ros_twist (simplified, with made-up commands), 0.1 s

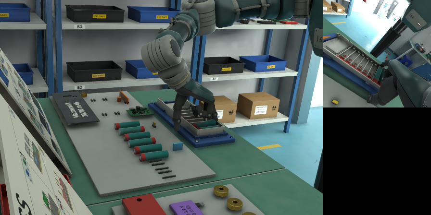R 495 -21 37, -5 -1 -100, -100 -1 5, 63, tips 15 2 124, 14 115 119, 6 44 74, -10 40 66, -21 39 60. Base. Camera 987 771 419, -42 -84 -35, -90 42 7

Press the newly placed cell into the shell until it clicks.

twist: {linear: {x: -0.012, y: 0.000, z: 0.006}, angular: {x: 0.00, y: 0.00, z: 0.00}}
gripper: {position: 0.048}
thumb: {thumb_x: 0.000, thumb_y: 0.000, thumb_z: 0.000}
index: {index_x: 0.000, index_y: 0.000, index_z: 0.000}
middle: {middle_x: 0.000, middle_y: 0.000, middle_z: 0.000}
ring: {ring_x: 0.000, ring_y: 0.000, ring_z: 0.000}
little: {little_x: 0.000, little_y: 0.000, little_z: 0.000}
cmd_vel: {linear: {x: 0.000, y: 0.000}, angular: {z: 0.00}}
